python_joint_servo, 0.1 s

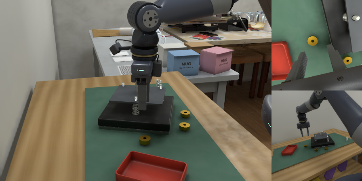R joints -31 52 47 0 81 31, 572 306 134, 0 -1 -100, 0 -100 1, 44. Torso joints 535. Base. Camera 465 999 444, 17 -91 -37, -98 -18 0
arm.servo_j([-0.541, 0.908, 0.821, -0.008, 1.414, 0.539])
arm.gripper.move(0.044)
torso.move(0.535)
base.move(0.000, 0.000, 0.000)

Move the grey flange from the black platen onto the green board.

arm.servo_j([-0.495, 0.867, 0.810, -0.008, 1.470, 0.493])
